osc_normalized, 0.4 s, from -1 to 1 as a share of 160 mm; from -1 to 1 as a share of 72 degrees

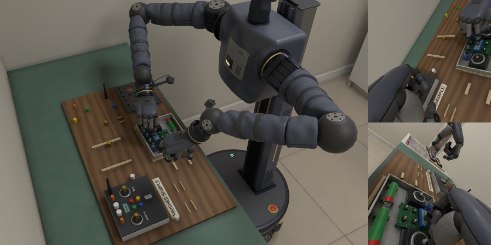R 440 -10 47, 10 34 -94, 24 91 35, 0, tips 21 44 80, 17 52 126, 6 44 74, -10 40 66, -23 38 59. L 451 214 140, 1 0 -100, -81 59 0, 15, tips 17 -25 106, 17 -68 108, 6 -44 74, -10 -40 66, -21 -39 60. Base. Camera 764 894 1018, -32 -64 -69, -90 44 1

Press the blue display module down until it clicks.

[0.002, 0.019, 0.062, 0.000, 0.000, 0.000, 1.00, 0.000, 0.000, 0.000, 0.000, 0.000, 0.000, 0.000, 0.000, 0.000, 0.000, 0.000, 0.000, 0.000, 0.000, 0.000, 0.000, 0.000, 0.000, 0.000, 0.000, 0.000, 0.68, 0.000, 0.000, 0.000, 0.000, 0.000, 0.000, 0.000, 0.000, 0.000, 0.000, 0.000, 0.000, 0.000, 0.000, 0.000, 0.000, 0.000, 0.000]
